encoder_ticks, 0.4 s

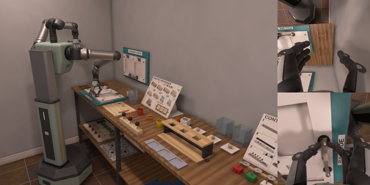R joints 85 55 -118 133 -67 -24 18, 321 -241 884, 0 1 -100, -82 57 1, 16, tips 0 -17 144, 23 78 145, 0 16 147, -23 83 144. L joints 139 19 -132 82 -76 49 12, 578 191 1272, -1 0 -100, 63 77 -1, 76, tips 0 48 145, 23 -46 147, 0 -46 146, -23 -46 147. Torso joints 823. Base. Camera -1442 -1523 1619, 86 39 -32, 41 -91 0
3013,2671,703,3558,1291,1779,2255,16,0,-17,144,23,78,145,0,16,147,-23,83,144,3633,2260,542,2982,1178,2605,2185,76,0,48,145,23,-46,147,0,-46,146,-23,-46,147,823,0,0,2048

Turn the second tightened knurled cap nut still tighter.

3013,2673,703,3559,1290,1779,2255,25,0,-23,144,23,86,142,0,22,146,-23,90,139,3633,2259,542,2981,1178,2605,2185,76,0,48,144,23,-46,147,0,-46,146,-23,-46,147,823,0,0,2048
